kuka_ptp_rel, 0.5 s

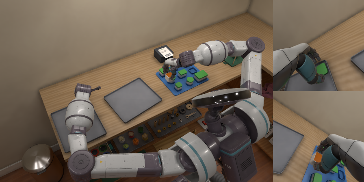R joints 146 52 -93 129 71 -87 83, 649 -134 141, 0 0 -100, 100 -9 0, 39, tips 22 29 153, 33 88 154, 8 88 154. L joints 140 66 -103 96 74 -59 38, 839 431 52, 0 0 -100, -100 -4 0, 58, tips 21 -19 153, 34 -98 155, 9 -97 154. Torso joints 280. Base. Camera -148 640 1248, 55 -35 -76, -55 -84 -1

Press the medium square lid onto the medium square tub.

R: PTP_REL {A1 -0.32, A2 14.15, A3 -0.05, A4 -1.43, A5 0.54, A6 5.17, A7 -15.30}
R: GRIP(23.8)
L: GRIP(58.5)
